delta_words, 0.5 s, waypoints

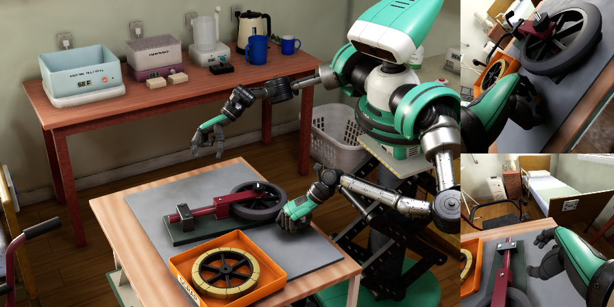R -86 855 1461, -6 82 -57, -99 0 12, 50, tips 15 14 125, 24 79 125, 6 79 126, -10 40 66, -22 39 59. L 177 1035 1301, 0 100 0, 100 0 10, 13, tips 17 -27 106, 17 -66 108, 7 -44 74, -10 -40 66, -22 -39 60. Base. Camera 1053, -1 50 86, 100 2 0

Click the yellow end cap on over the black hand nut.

R close 1t500500500i500501500m500501500r500500499l500500499 L down 6 close 5t500495500i500506500m499500500r500500501l501500500 B500500500
